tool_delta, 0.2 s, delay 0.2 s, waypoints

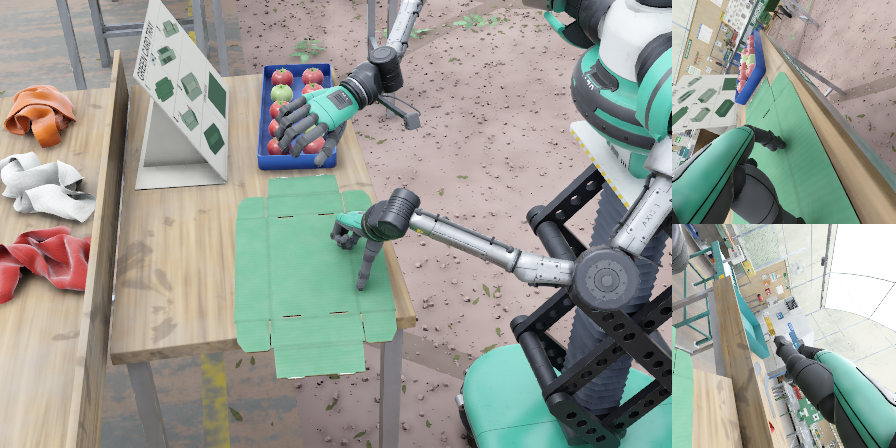R -84 767 1179, -68 71 -16, -34 -51 -79, 0, tips 64 96 80, 23 80 105, 5 84 111, -14 79 106, -32 68 91. L 11 988 1158, -34 94 -4, 20 3 -98, 96, tips 17 13 122, 22 -100 126, 6 -106 125, -10 -40 66, -22 -39 59. Base. Camera 1003, -1 61 79, 100 2 0

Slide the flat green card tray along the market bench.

R506469544521518521501t500500500i500500500m500500500r500500500l500500500 L552503487499500500489t501498501i503508502r500500500l501501501 B500499500
